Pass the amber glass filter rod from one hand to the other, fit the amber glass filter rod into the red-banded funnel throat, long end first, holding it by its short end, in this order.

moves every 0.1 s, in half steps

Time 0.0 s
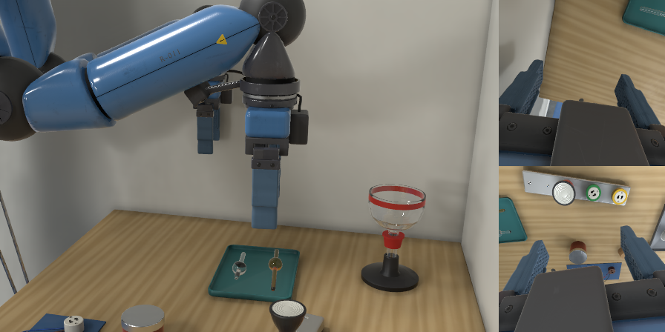C517 R504570428500600500493500400094e426536428 L479582547500600500493500400094e401548538

R496500500500500500461 L498500500500500500460
R499500508500494498500 L504496498500500498460
R500498522498486496500 L516490497500500494460
R503494538496476494500 L530484494499502492500
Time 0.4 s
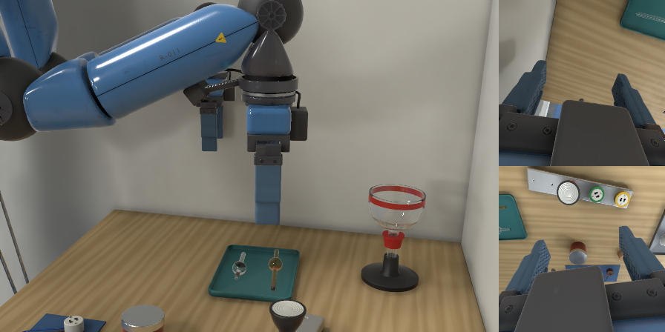C517 R505569431502600499500499400083e426536429 L482580547503600500493501400078e402548538

R507492551495464492500 L541476493499504490464
R508492561493458491500 L549470493501504488500
R507492567493454491500 L557466492501502486500
R507490571490452493500 L563462488499502486500
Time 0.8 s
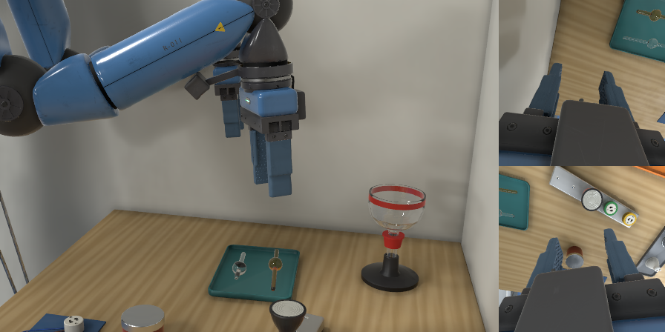C517 R506567443508600496528494404055e425536435 L492574545511599500491501400049e410546538

R507488571490452497500 L565460486499504488500
R507488571490452499500 L563462488501504488500
R507490571490452501500 L563462490501504488500
R507490571490452503500 L563460490501504490500
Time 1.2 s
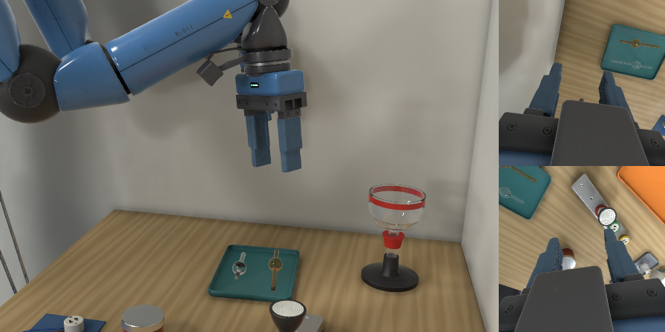C517 R509565460511599491564486425055e427534443 L509564543520598500487502401049e421542538

R507488571492452505500 L563460488501504492500
R505490571491452507500 L563460488501502492500
R503490570491454509500 L563460488501502492500
R503490570493454512500 L561462490500504494500
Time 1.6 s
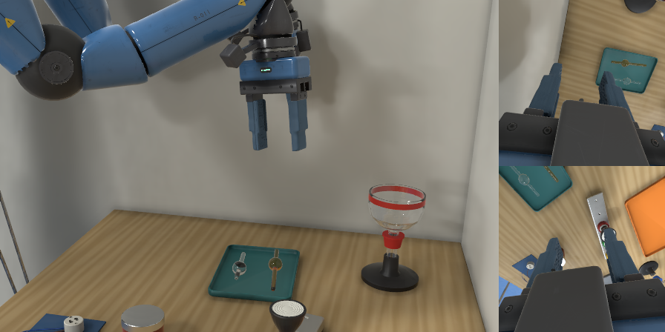C517 R510562476508599488588487453055e432528451 L523556540525597500485504401049e433536538

R503490568495454514500 L557462490500504496500
R502490564495458516500 L549466489
R502490556495462516500 L543472491502502498500
R501492544497470512500 L532478494
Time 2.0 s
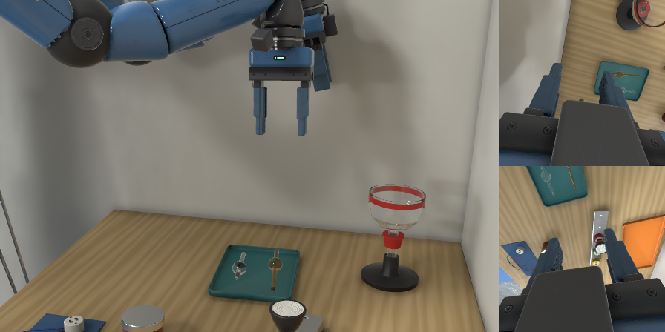C517 R512560489501599485598497483055e438519460 L534549538526597500483505402049e444528537

R498494532499478508500 L522484496
R495498518500486504500 L510490497
R496498506
hold
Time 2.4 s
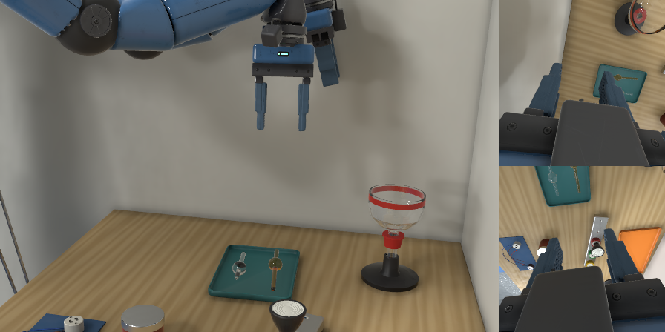C517 R512560493499599485600500492055e440515464 L537547538526596500483505402049e447526537

hold
hold
L498500502500502500500
R496502498
R494502498
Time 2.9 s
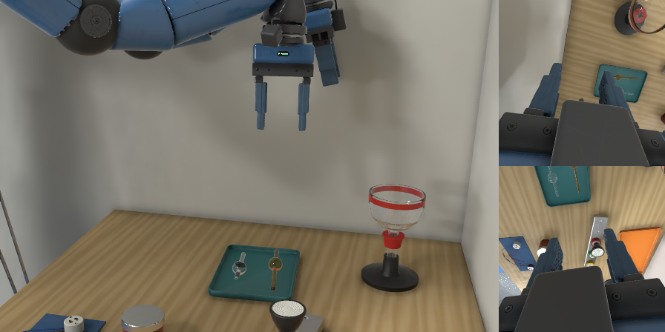C517 R512560493499599485600499491055e440515463 L537547538526596500483505402049e447526537

hold
hold
hold
R496504500 L496504500
R496512500e514496501 L496514500e510502499
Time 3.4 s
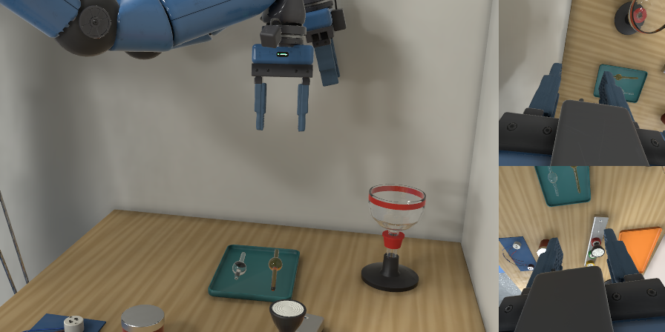C517 R511560493499599485600499491055e440515463 L537547538526596500483505402049e447526537

R496522500e514508501 L498524500e512514499
R496534498e514520501 L498534500e512524499
R496542498e514524501 L498542500e510530499
R496552500e512526499 L496552500e506534498
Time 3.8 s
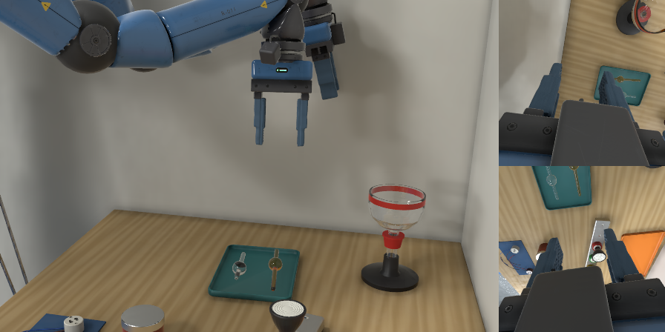C517 R511567493499599485600500491055e440522463 L537554538526596500483505402049e447533537

R496548500e514524501 L496548500e508532499
R496542500e514524501 L496542500e510530499
R496540500e514524501 L498540500e512530499
R496538500e514524501 L498538500e512530499
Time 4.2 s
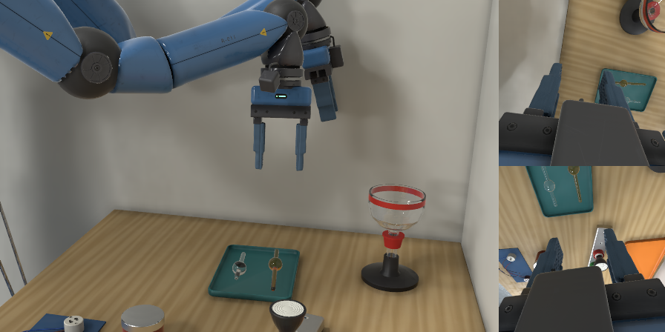C517 R511577493499599485600500491055e440531463 L537564538526596500483505402049e447542537

R496538498e514524501 L498538500e512530499
R496538498e514524501 L496538500e510530499
R496540500e514524501 L496540500e510530499
R496538500e514524501 L496538500e510530499
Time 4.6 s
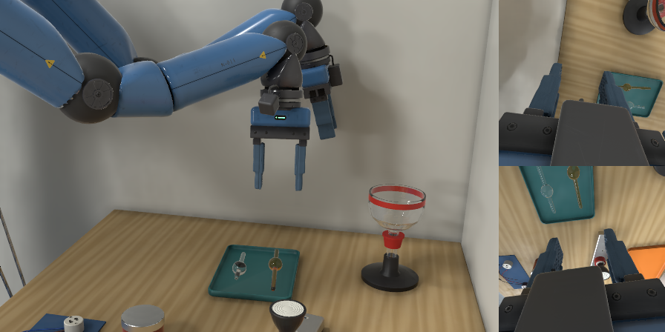C517 R511586493499599485600500491055e440540463 L537573538526596500483505402049e447550537

R496538500e514524501 L496538500e510530499
R496540500e514524501 L498540502e510530499
R496540500e514524501 L498540502e510530499
R498538500e514524501 L498538500e510530499
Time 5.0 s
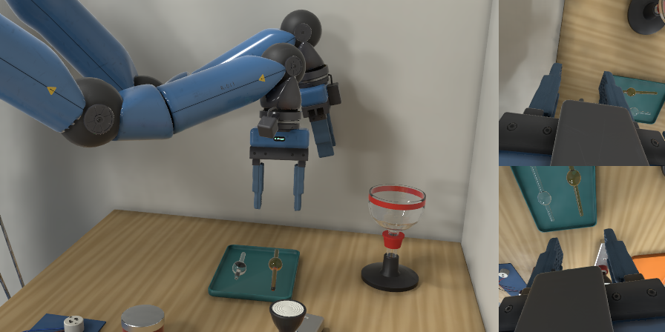C517 R511595493499599485600500491055e440548463 L537582538526596500483505402049e447559537

R498538498e514524501 L498538500e510530499
R496538498e512526499 L496538500e510530499
R496538500e512526501 L496538500e510530499
R496536500e514526501 L496536500e510530499
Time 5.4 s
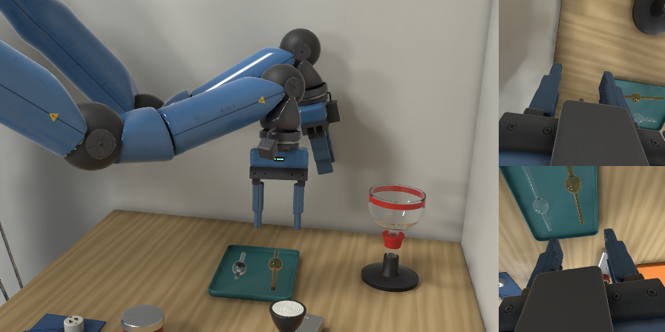C517 R511603493499599485600499491055e440557463 L537590538526596500483505402049e447567537

R496528500e514524501 L498528500e514528499
R496516500e514512501 L498516500e514516499
hold
hold
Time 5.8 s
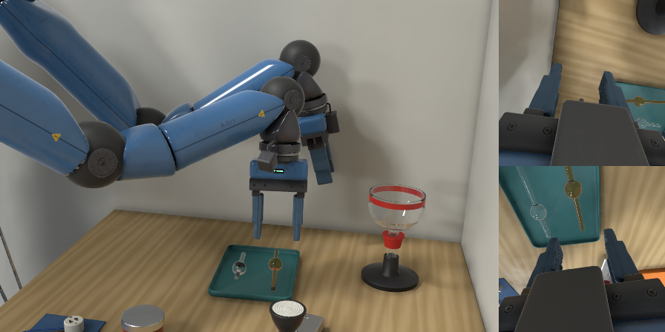C517 R511607493499599485600500491055e441562463 L537594538526597500483505402049e448573537

hold
R496502498
hold
R498508500500500500471
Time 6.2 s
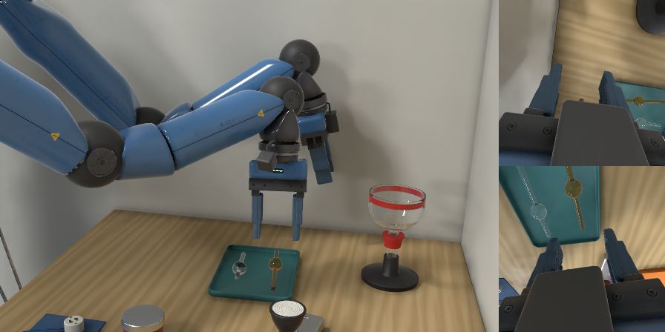C517 R511607493499599485600499491055e440562463 L537594538526596500483505402049e448572537

R496522504 L498502500
R495540508
R495556508500500502500
R495562508
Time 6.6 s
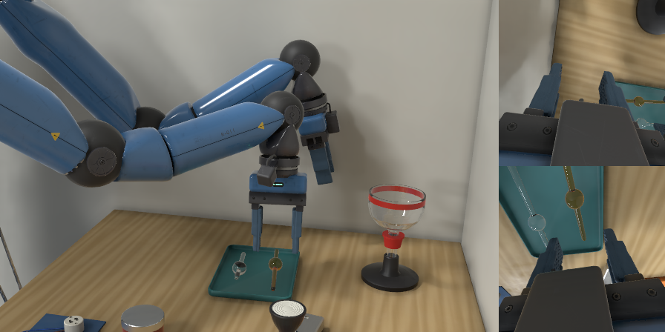C517 R511613494499599485600500491055e440562464 L537594538526596500483505402049e448572537

R494554506
R494542504502500498500
R494532502
R494522500
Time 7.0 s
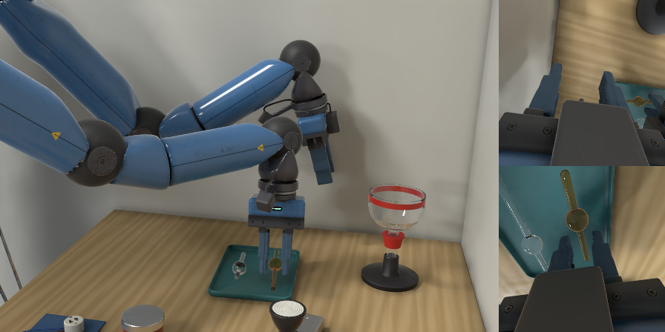C517 R511625495498599485600500491026e440562464 L537594538526596500483505402049e448572537

R496510498
hold
hold
R496500500500500500474
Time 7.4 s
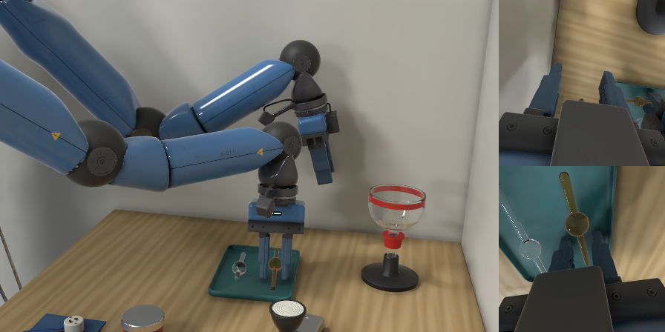C517 R511626495498599485600500491026e440562464 L537594538526596500483505402049e448572537

hold
hold
hold
hold
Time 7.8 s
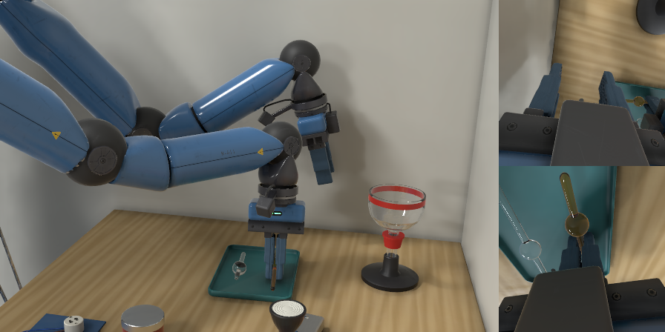C517 R511626495498599485600501491007e440562464 L537594538526596500483505402049e448572537

hold
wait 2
R496482498 L499492488494498500500
R496464498 L502482476486498501500
R502444496504500498500 L505470462478500502500
